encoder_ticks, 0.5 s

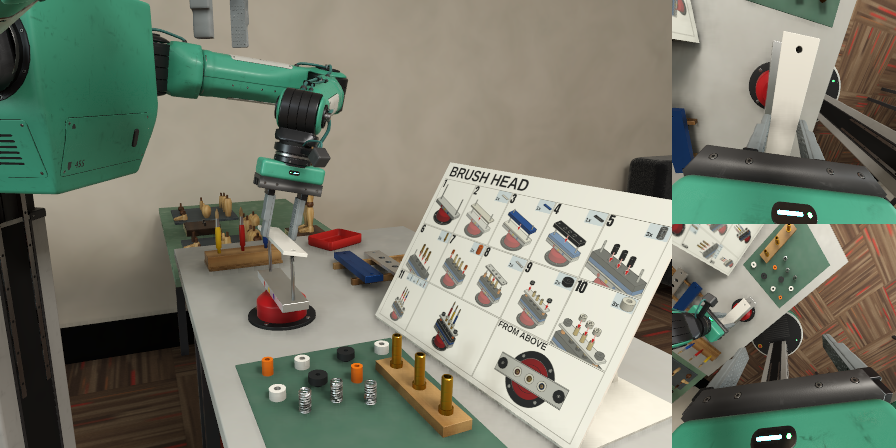R joints 98 38 -59 123 -63 115 -87, 396 -153 453, 0 0 -100, 0 -100 0, 110. L joints 81 36 -96 124 89 -79 26, 394 78 150, -19 -11 -98, -85 -47 22, 39. Torso joints 685. Base. Camera 632 -796 381, -15 96 -24, 99 15 -1
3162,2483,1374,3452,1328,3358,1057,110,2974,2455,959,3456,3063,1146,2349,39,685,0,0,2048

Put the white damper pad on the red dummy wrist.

3162,2483,1374,3452,1328,3358,1057,110,2988,2427,932,3494,2970,1123,2429,29,685,0,0,2048
